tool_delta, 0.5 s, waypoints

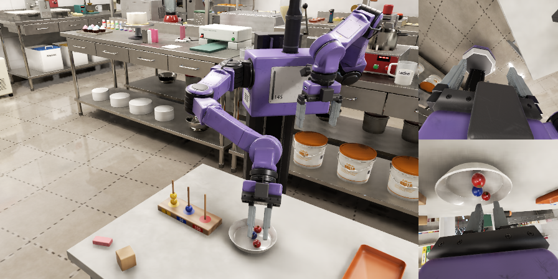R 119 549 634, -14 71 -69, 98 0 -20, 25. L 324 385 942, 0 100 0, -99 0 -14, 94. Camera 595, 0 43 90, 100 -1 0

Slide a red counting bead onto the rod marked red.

R516500515 L500500500
